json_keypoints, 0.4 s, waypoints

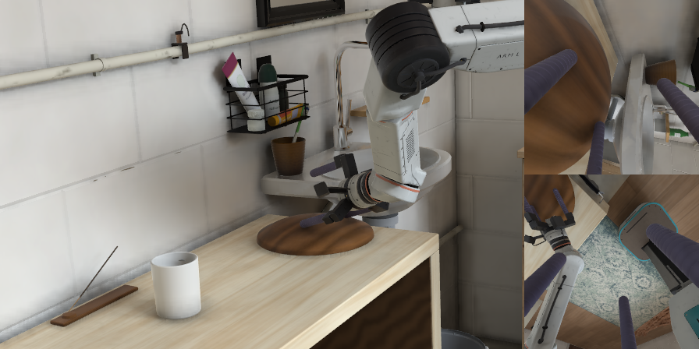R 426 84 371, 0 0 -100, 0 -100 0, 116. L 671 189 75, 88 -32 -36, 32 -16 93, 115. Camera -221 1721 560, 55 -81 -23, -83 -55 -7
{"right": {"points": [426.3, 84.0, 491.0, 426.1, 152.1, 371.0, 426.0, 16.1, 371.0]}, "left": {"points": [566.0, 227.9, 118.0, 692.9, 178.1, 138.2, 649.5, 200.4, 12.0]}}

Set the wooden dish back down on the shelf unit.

{"right": {"points": [426.6, 86.4, 490.8, 426.5, 154.3, 370.7, 426.5, 18.3, 370.8]}, "left": {"points": [576.3, 271.9, 111.1, 703.8, 222.4, 129.0, 658.1, 246.1, 3.1]}}
